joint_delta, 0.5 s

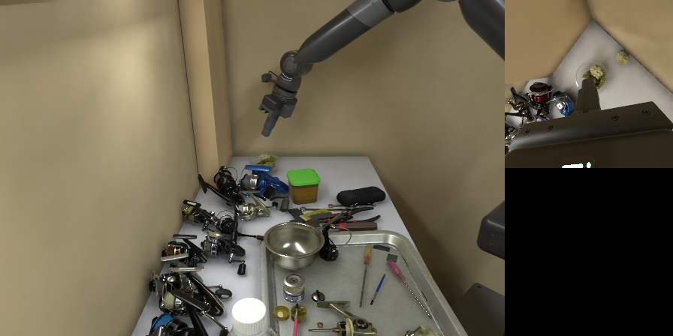R joints -27 41 -4 85 9 30 8, 723 316 889, 36 20 -91, 20 -97 -14, 0. Camera -125 1036 1295, 71 -56 -43, -63 -78 -5

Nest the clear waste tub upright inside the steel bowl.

R325563272465472548845547
